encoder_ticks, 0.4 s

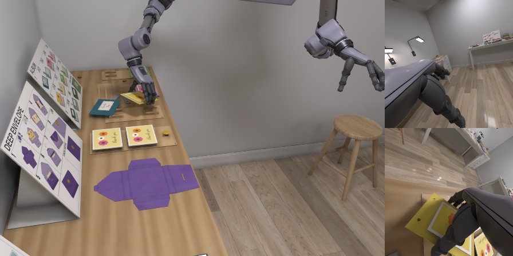R joints -30 53 106 75 -54 -88, 281 -437 72, 19 -18 -97, 11 98 -16, 96, tips 17 -15 122, 26 102 124, 5 102 124, -16 102 121, -42 110 98. L joints -27 6 138 -43 -74 78, 330 401 300, 45 18 -87, -30 -89 -34, 96, tips 15 12 123, 26 -105 124, 5 -106 125, -16 -106 122, -40 -102 103. Torso joints 683. Base. Camera 1519 302 752, -80 -32 -50, -39 92 3
1707,2647,3257,2905,1434,1044,96,17,-15,122,26,102,124,5,102,124,-16,102,121,-42,110,98,1740,2113,3613,1556,1212,2934,96,15,12,123,26,-105,124,5,-106,125,-16,-106,122,-40,-102,103,683,0,0,2048

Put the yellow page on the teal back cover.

1707,2649,3258,2906,1435,1045,87,17,-6,124,26,99,125,5,99,124,-16,99,122,-41,110,98,1741,2114,3613,1556,1211,2934,96,15,12,123,26,-105,124,5,-106,125,-16,-106,122,-40,-102,103,683,22,15,1948
